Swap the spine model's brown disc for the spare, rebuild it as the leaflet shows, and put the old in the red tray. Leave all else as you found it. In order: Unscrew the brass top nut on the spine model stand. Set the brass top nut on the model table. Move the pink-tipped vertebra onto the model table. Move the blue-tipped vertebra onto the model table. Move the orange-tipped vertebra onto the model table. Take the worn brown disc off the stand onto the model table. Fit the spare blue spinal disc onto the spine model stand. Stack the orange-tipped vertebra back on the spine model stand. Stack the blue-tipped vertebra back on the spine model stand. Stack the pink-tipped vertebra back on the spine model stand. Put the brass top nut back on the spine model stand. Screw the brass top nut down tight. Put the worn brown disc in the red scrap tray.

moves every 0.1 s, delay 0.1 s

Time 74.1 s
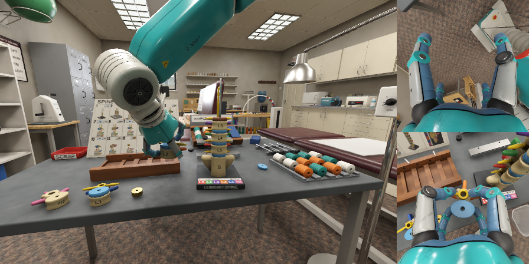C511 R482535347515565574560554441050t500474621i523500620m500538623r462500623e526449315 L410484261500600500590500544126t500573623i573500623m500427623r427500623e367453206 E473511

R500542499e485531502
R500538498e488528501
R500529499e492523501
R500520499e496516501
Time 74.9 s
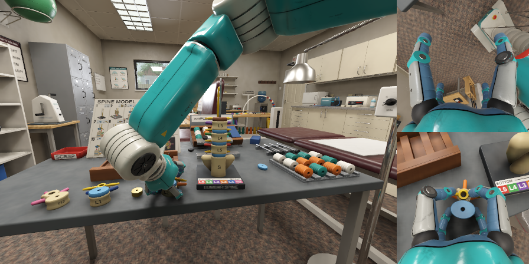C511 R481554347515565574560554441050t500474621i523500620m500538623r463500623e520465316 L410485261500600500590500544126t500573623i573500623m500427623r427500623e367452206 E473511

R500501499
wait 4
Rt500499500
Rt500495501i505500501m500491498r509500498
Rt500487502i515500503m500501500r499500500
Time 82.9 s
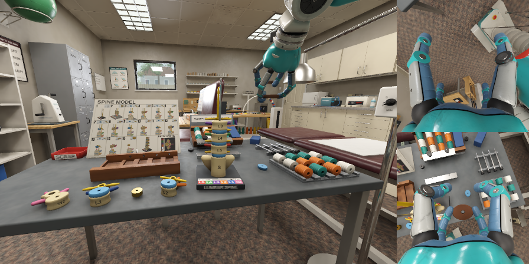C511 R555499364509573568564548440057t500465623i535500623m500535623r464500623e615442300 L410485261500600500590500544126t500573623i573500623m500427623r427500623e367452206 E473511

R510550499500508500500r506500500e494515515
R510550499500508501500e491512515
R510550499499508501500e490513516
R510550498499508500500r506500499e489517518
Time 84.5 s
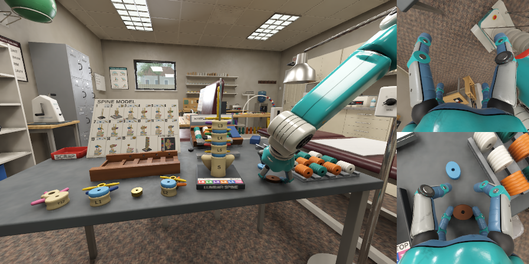C511 R562555364522574564550548428057t500465623i535500623m500535623r465500623e599463320 L410484261500600500590500544126t500573623i573500623m500427623r427500623e367452206 E473511

hold
Rt500496500i505500500m500497499r501500499
Rt500492500i509500500m500502500r496500499
Ri508500500m500504500r495500499
Rm500505500r495500500
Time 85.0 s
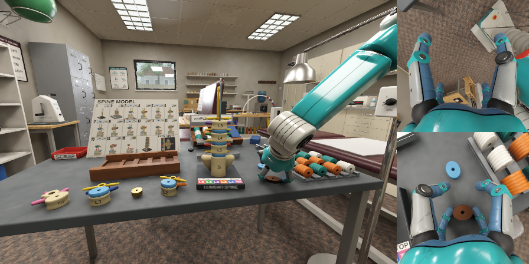C511 R562555364522574564550548428065t500459623i541500623m500537623r462500622e599463320 L410484261500600500590500544126t500573623i573500623m500427623r427500623e367452206 E473511

Rt500498500m500505500r495500500
Rm500506500r495500500
R500498499m500506500r494500500
R501490499m500506501r494500501
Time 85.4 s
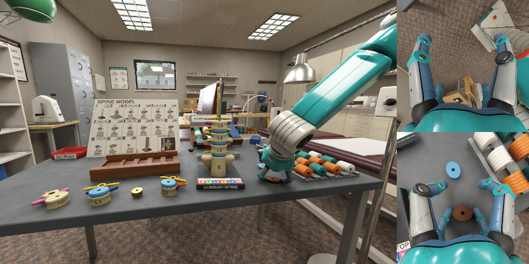C511 R562554363522574564550548428071t500457623i543500623m500541623r458500622e600463320 L410484261500600500590500544126t500573623i573500623m500427623r427500623e367452206 E473511

R501481500m500506501
R501472500m500502500r499500501
R500466500500499500500m500499500r502500500e512482488
R500462502500492500500e519483482
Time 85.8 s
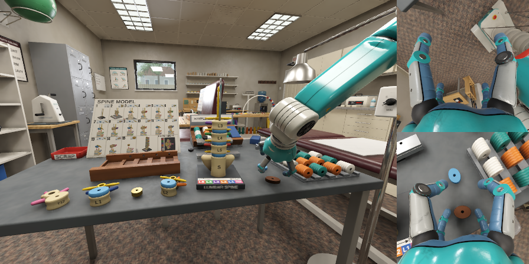C511 R562542364520574564552548429074t500457623i543500623m500544623r456500623e604457316 L410484261500600500590500544126t500573623i573500623m500427623r427500623e367452206 E473511

R500464505500483500500e530491475
R501476508500474500500
R501490510500468500500
R501496512500464500500
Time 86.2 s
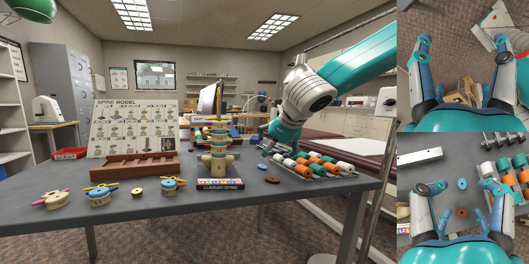C511 R561534368493574567576547455073t500457623i543500623m500544623r457500623e617455305 L410485261500600500590500544126t500573623i573500623m500427623r427500623e367452206 E473511

R501498511500465500500
R501497510501470500500
R500497508501476500500
R500497507500479500500
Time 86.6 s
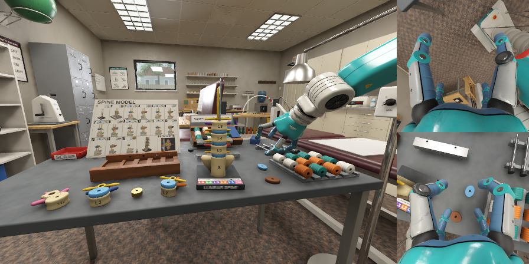C511 R561534371469574560587548487073t500457623i543500623m500543623r457500623e623456299 L410485261500600500590500544126t500573623i573500623m500427623r427500623e367452206 E473511

R500498506500481500500
R500497505501484500500e499500501
R500498504501486500500e499502502
R501499504500487499500e500504502
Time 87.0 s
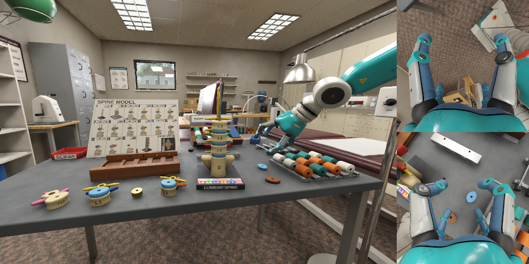C511 R561533374455574550587548508073t500457623i543500623m500543623r457500623e622456299 L410485261500600500590500544126t500573623i573500623m500427623r427500623e367452206 E473511

R500498505500487500500
R499498504500487500500
R499498505500484500500
R499499506500479500500
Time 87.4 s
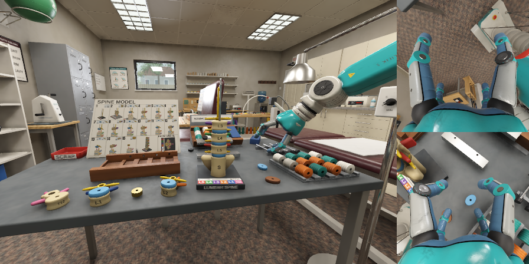C511 R560533377444574538583548529073t500457623i543500623m500543623r457500623e622459301 L410485261500600500590500544126t500573623i573500623m500427623r427500623e367452206 E473511

R499498508500476500500
R498498510500472500500
R498499512500467501500
R498509511500468501500
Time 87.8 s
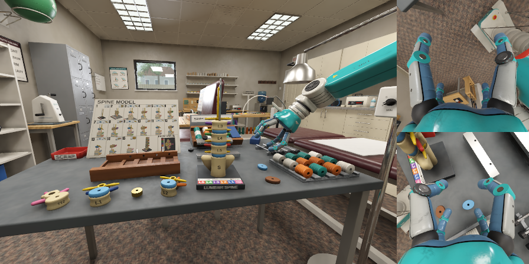C511 R560533381433573510562548562073t500457623i543500623m500543623r457500623e615465310 L410485261500600500590500544126t500573623i573500623m500427623r427500623e367452206 E473511

R499523509501473500500
R499527505501483500500
R500522502500492500500
R501512500
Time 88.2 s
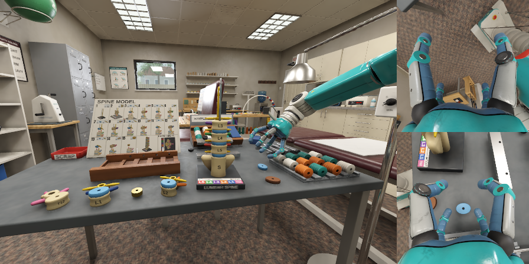C511 R559543382432573495547548574073t500457623i543500623m500543623r457500623e605477319 L410485261500600500590500544126t500573623i573500623m500427623r427500623e367452206 E473511

R501504499
hold
hold
hold
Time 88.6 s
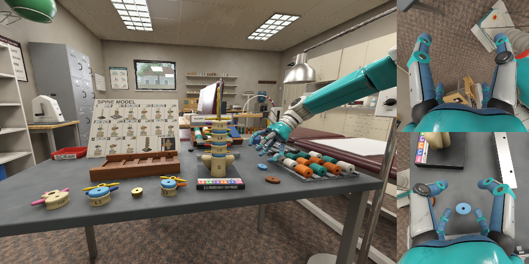C511 R559544382432573496547548574073t500457623i543500623m500543623r457500623e605477319 L410485261500600500590500544126t500573623i573500623m500427623r427500623e367452206 E473511

R499505500
R497513500
R495519500
R495520499500499501500
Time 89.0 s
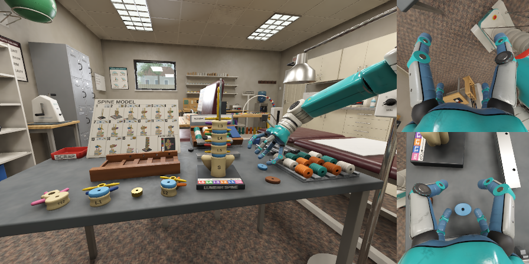C511 R558549383432573496547548574073t500457623i543500623m500543623r457500623e603481320 L410485261500600500590500544126t500573623i573500623m500427623r427500623e367452206 E473511

R498515499
R500510499
hold
hold
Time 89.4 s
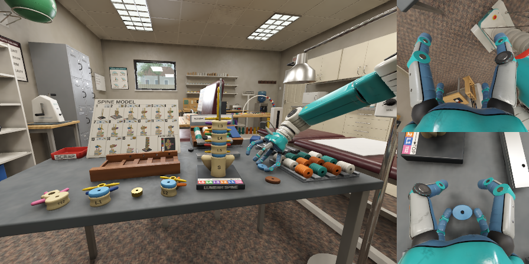C511 R557554383432573496546548575072t500457623i543500623m500542623r458500623e602484321 L410485261500600500590500544126t500573623i573500623m500427623r427500623e367452206 E473511

hold
R500501499t500505500i495500500m500495500r505500501
R500500499
Rt500505500i495500500m500495500r505500500
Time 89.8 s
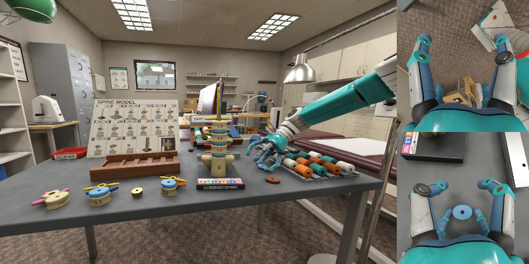C511 R558554383432573495546548574065t500460623i540500623m500539623r461500623e601484321 L410485261500600500590500544126t500573623i573500623m500427623r427500623e367452206 E473511

R499500499t500505500i495500500m500496500r504500500
Rt500503499i496500499m500495499r505500499
Rt500507499i490500498m500490498r511500498
Rt500510498i485500496m500484496r516500496
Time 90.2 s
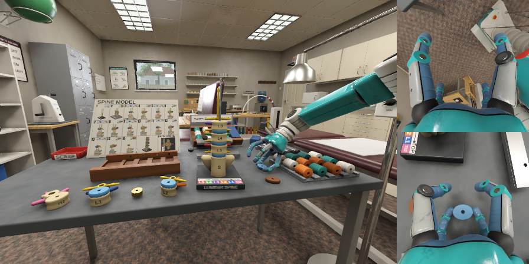C511 R557555383432573495546548574055t500467622i532500622m500536623r465500623e601485321 L410485261500600500590500544126t500573623i573500623m500427623r427500623e367452206 E473511

R501497499t500509498i486500497m500484496r517500496
R501489499t500496501i505500502m500499501r500500501
R500479500i510500503m500500501
R500467500
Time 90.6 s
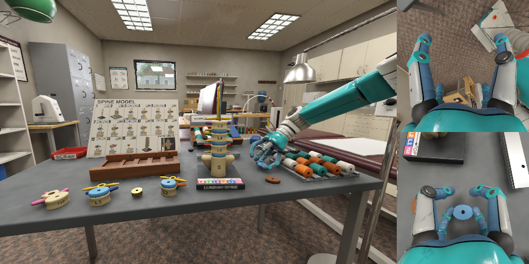C511 R557549383432573495546548574057t500467623i532500623m500537624r464500624e603482320 L410485261500600500590500544126t500573623i573500623m500427623r427500623e367452206 E473511

R501457499500502499500
R499450499500508500500r502500499
R498449498500515500500m500497499
R497455497500521500500m500496499
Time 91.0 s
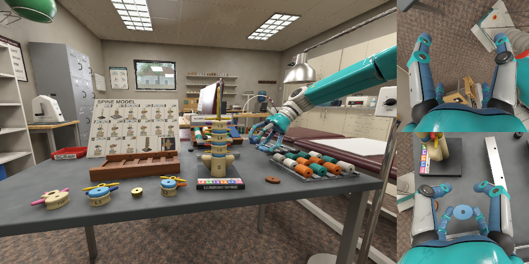C511 R557531383432573503555548568058t500465623i534500623m500537624r464500624e610470315 L410485261500600500590500544126t500573623i573500623m500427623r427500623e367452206 E473511

R496460497500525500500r503500499
R495462497500526500500
R495463497500526500500m500496500r504500499
R495462497501527501500
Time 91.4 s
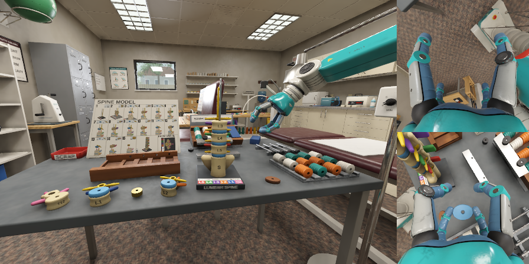C511 R554513382440573532579548539057t500465623i534500623m500536623r464500623e618459305 L410485261500600500590500544126t500573623i573500623m500427623r427500623e367452206 E473511

R495462497500527501500
R495462497500527501500r504500499
R495463498500526500500m500495499
R495464498500526500500e497488497
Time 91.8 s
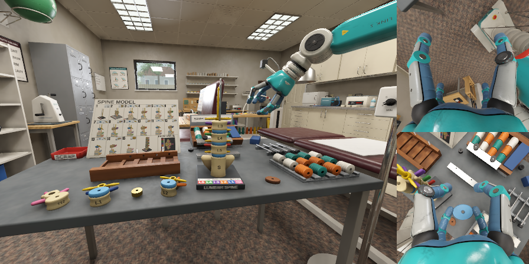C511 R553499382454573550587548511057t500465623i534500623m500536624r464500623e621453299 L410485261500600500590500544126t500573623i573500623m500427623r427500623e367452206 E473511

R494462498500528500500r505500500
R494461498500528501500
R494463498500527501500m500495499
R492464497501527501500
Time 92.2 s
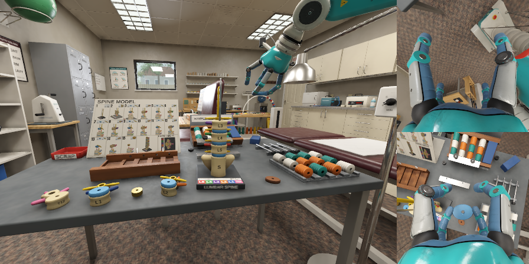C511 R551484381477573565584548475057t500465623i534500623m500536624r464500623e617448301 L410484261500600500590500544126t500573623i573500623m500427623r427500623e367452206 E473511

R487465495501525500500m500495498
R478472489500520500500
R469480483500515500500r506500499
R465490480500508500500m500495499
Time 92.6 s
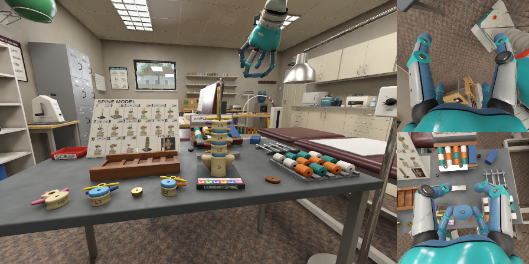C511 R540471376499572569572549451057t500465623i534500623m500535623r464500624e606441307 L410484261500600500590500544126t500573623i573500623m500427623r427500623e367452206 E473511

R464496480e475486509
R465500481
R466500481
R466501481r507500498
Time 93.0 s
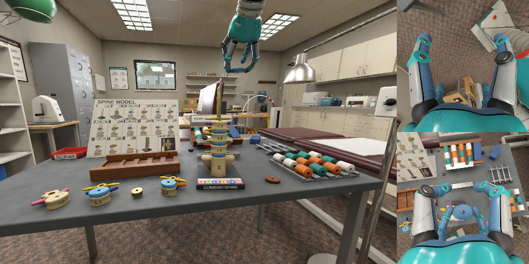C511 R525472369499572569572549450057t500465623i534500623m500535623r464500624e595436311 L410485261500600500590500544126t500573623i573500623m500427623r427500623e367452206 E473511

R469502482m500494500
R479506487
R491509494
R498507498
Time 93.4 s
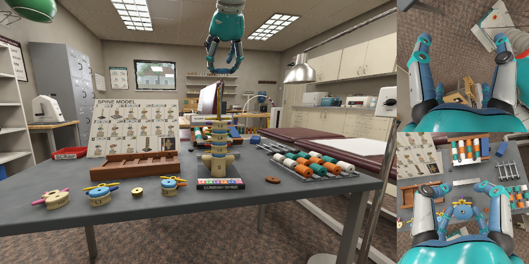C511 R517475364499572569572548450057t500465623i534500623m500536624r465500623e587435314 L410485261500600500590500544126t500573623i573500623m500427623r427500623e367452206 E473511

hold
hold
Rm500493498
R501499499
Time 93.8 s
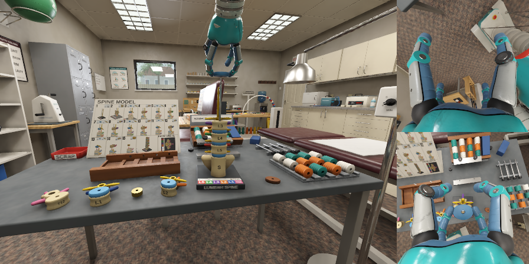C511 R517475364499572569572549450057t500465623i534500623m500536623r465500623e587435314 L410485261500600500590500544126t500573623i573500623m500427623r427500623e367452206 E473511

R500501500m500492498
R500503500r506500499
R500505500
R501504500
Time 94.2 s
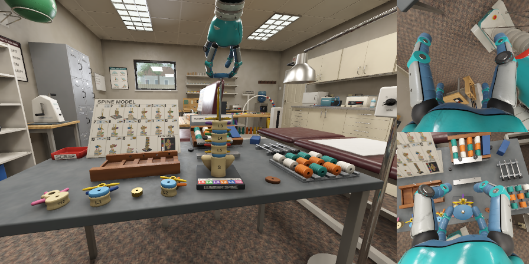C511 R517477365499572569572549450056t500465623i534500623m500535623r465500623e587435314 L410485261500600500590500544126t500573623i573500623m500427623r427500623e367452206 E473511

R501502499500499500500
hold
hold
hold
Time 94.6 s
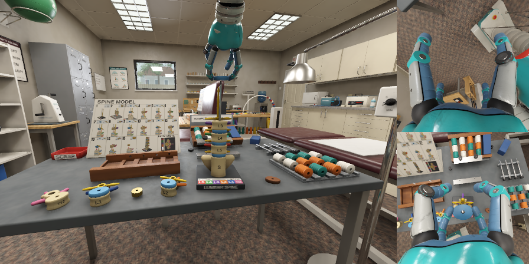C511 R517478365499572569572549451056t500465623i534500623m500535623r465500623e588436314 L410485261500600500590500544126t500573623i573500623m500427623r427500623e367452206 E473511

R500506499e499499500
R500514499
R500520499
R500523500
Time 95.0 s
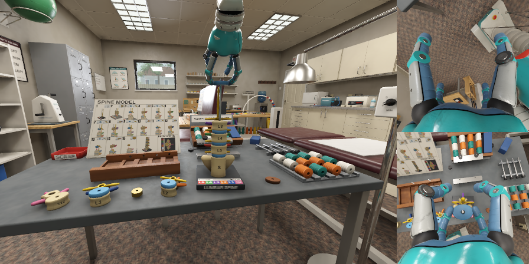C511 R517484365499572569572549451056t500465623i534500623m500535623r465500623e587437315 L410485261500600500590500544126t500573623i573500623m500427623r427500623e367452206 E473511

R501524499
R501524499
R500523500
R500523500r507500499
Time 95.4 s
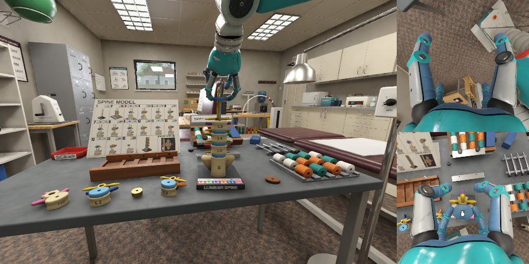C511 R517495365499572569572548450056t500465623i534500623m500535623r465500623e587441318 L410485261500600500590500544126t500573623i573500623m500427623r427500623e367452206 E473511

R500523499e497508505
R501523499e496508505
R500518499500500501500m500492499e497506504
R501512499
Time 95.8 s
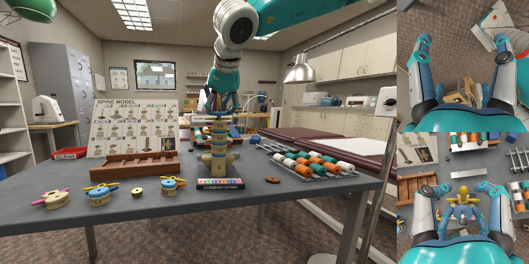C511 R517505365499572569572549450056t500465623i534500623m500535623r465500623e585444320 L410485261500600500590500544126t500573623i573500623m500427623r427500623e367452206 E473511

R501506499r507500499
hold
Rm500493499
Rr508500499
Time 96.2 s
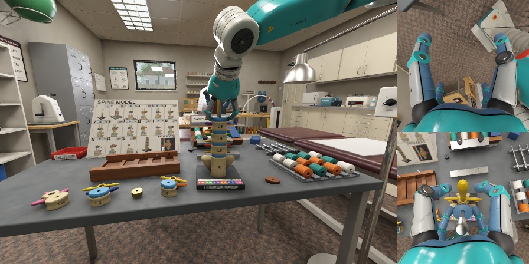C511 R517507365498572569572549450056t500465623i534500623m500535623r464500623e585445320 L410485261500600500590500544126t500573623i573500623m500427623r427500623e367452206 E473511

Rt500496500i505500500m500497499r504500499
Rt500492500i509500500m500503499r498500499
Rm500504499r496500499
Rt500495500m500505499r496500499
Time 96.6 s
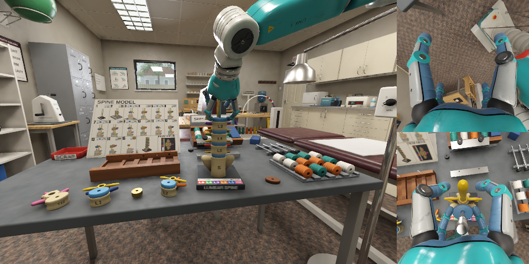C511 R517506365498572569572549450065t500459623i541500623m500537623r463500623e585445320 L410485261500600500590500544126t500573623i573500623m500427623r427500623e367452206 E473511

Rm500505500r496500500
R500498499m500504500r496500500
Rm500503501
hold
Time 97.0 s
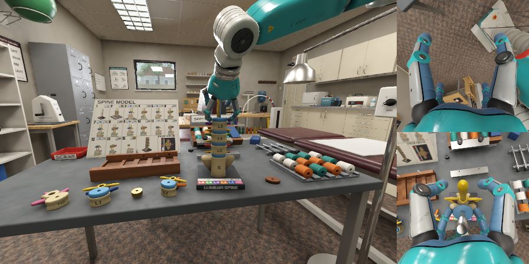C511 R517506365498572569572549450072t500457623i543500623m500542623r458500623e585445320 L410485261500600500590500544126t500573623i573500623m500427623r427500623e367452206 E473511

hold
R501498490t500492500i508500500m500508500r491500501
R501497479t500486500i514500500m500514500r485500501
R501496466t500487500i513500500
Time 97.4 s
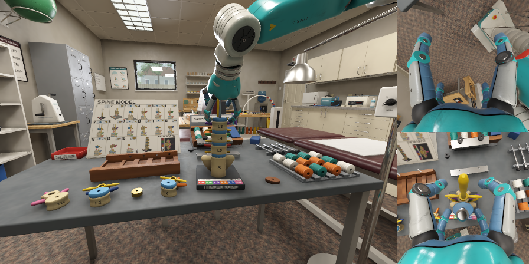C511 R517506361498572569572549450086t500450623i549500623m500549624r451500624e586445320 L410485261500600500590500544126t500573623i573500623m500427623r427500623e367452206 E473511

R500496456
R492497451e483488499
R482500454501500500500
R467504468502501499500
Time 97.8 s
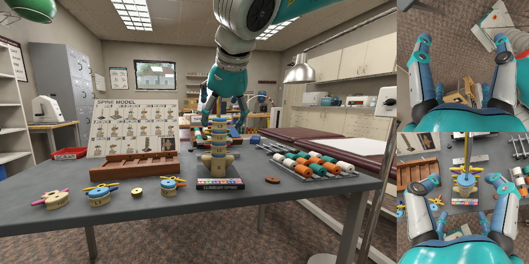C511 R511506340498571570572550451101t500442623i557500623m500557623r443500624e579441320 L410485261500600500590500544126t500573623i573500623m500427623r427500623e367452206 E473511

R454508484502501500500
R449512495502501500500
R449515500503502500500e442512502
R457525507502505500500e447518500
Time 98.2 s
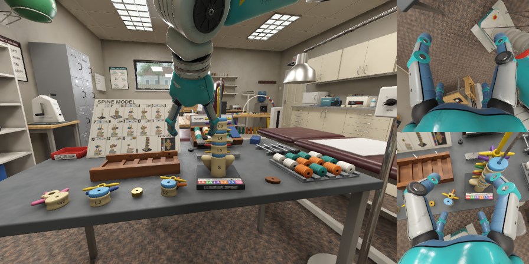C511 R492510338500569572571551451101t500442623i557500623m500557623r443500624e553444322 L410485261500600500590500544126t500573623i573500623m500427623r427500623e367452206 E473511

R468535513501509500500
R480542516501511501500
R490544516501510501500
R496545512500508501500
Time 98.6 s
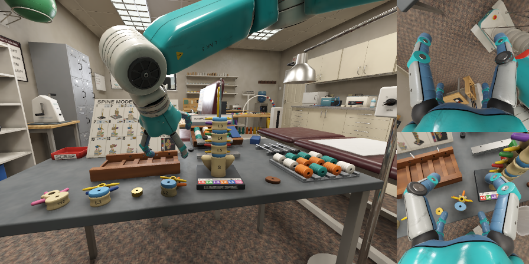C511 R482528345511568572563552442101t500442623i557500623m500557623r443500624e537458323 L410485261500600500590500544126t500573623i573500623m500427623r427500623e367452206 E473511

R498541507500505500500m500501500
R499532503
R500521501500501500500
R500510500
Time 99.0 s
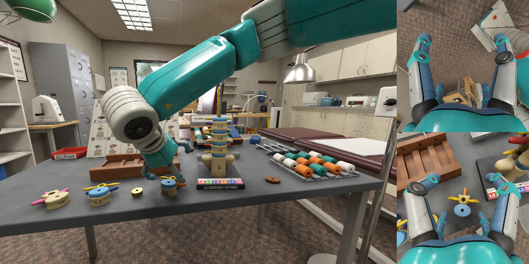C511 R482544347515568571560551438101t500442623i557500623m500557624r443500624e533468324 L410485261500600500590500544126t500573623i573500623m500427623r427500623e367452206 E473511

hold
hold
hold
hold
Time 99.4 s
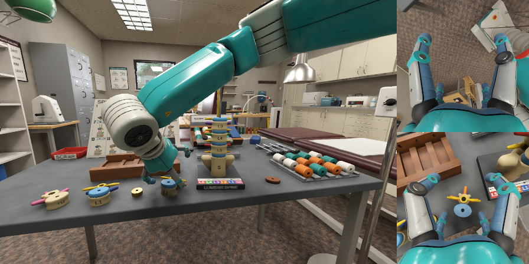C511 R481544347515568572560551438102t500442623i557500623m500557624r443500624e532469324 L410485261500600500590500544126t500573623i573500623m500427623r427500623e367452206 E473511

R501501499500503501500t500505500i496500500m500497500r503500500
R501505499500507501500t500512500i488500500m500489500r511500500
R500512499500507500500t500512500
R500516499501505500500i488500500m500489500r510500500
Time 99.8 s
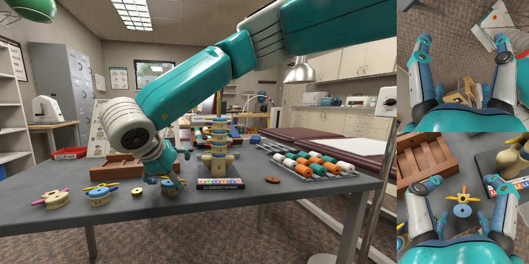C511 R482548347521568570554552434081t500454623i547500623m500548623r452500624e530472323 L410485261500600500590500544126t500573623i573500623m500427623r427500623e367452206 E473511

R501516499t500504500i489500500m500489500r511500500
R501512499t500503500i495500500m500490500r510500500
R500506500t500505500i495500500m500495500r505500500
Rm500500499r501500500
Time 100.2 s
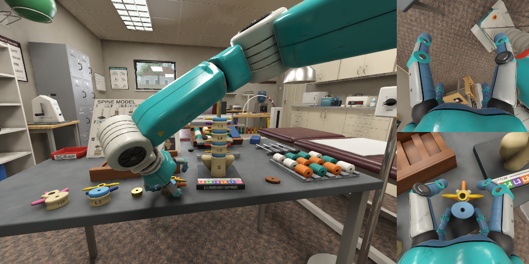C511 R482553347522568570553552433069t500457623i540500623m500540624r460500624e529477322 L410485261500600500590500544126t500573623i573500623m500427623r427500623e367452206 E473511

R500500499t500505500
Rt500502500i497500499m500495499r505500499
R501500499t500504499i492500498m500489499r511500498
Rt500507498i487500497m500484497r516500496
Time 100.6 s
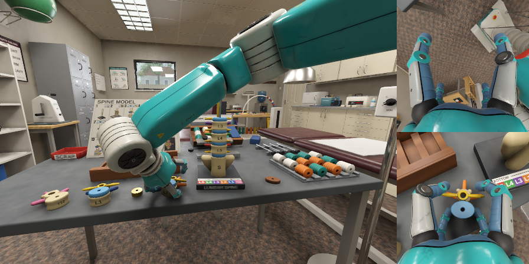C511 R482553347521568570553552433064t500462623i536500623m500539623r461500623e529477322 L410485261500600500590500544126t500573623i573500623m500427623r427500623e367452206 E473511

Rt500508498i488500497m500484497r516500496
Rt500499501i506500501m500499500r501500500
hold
hold
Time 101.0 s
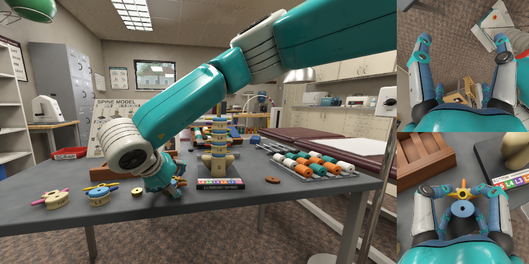C511 R482553347522568570553552433061t500465623i533500622m500539623r461500623e529477322 L410485261500600500590500544126t500573623i573500623m500427623r427500623e367452206 E473511

R500499499t500504500i497500501m500499500r501500500
R500500500t500505500i496500501m500499500
Rt500505500m500499500
R500500499t500501500i499500500m500498500r503500500
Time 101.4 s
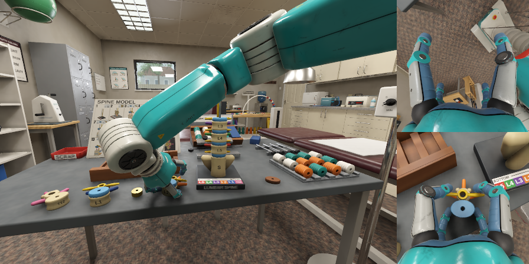C511 R482553348521568570553552433058t500468623i532500623m500540623r461500623e529477322 L410485261500600500590500544126t500573623i573500623m500427623r427500623e367452206 E473511

Rt500503499i494500498m500492499r508500498
Rt500507498i489500497m500486498r514500497
Rt500508497i487500496m500484496r516500496
Ri491500497
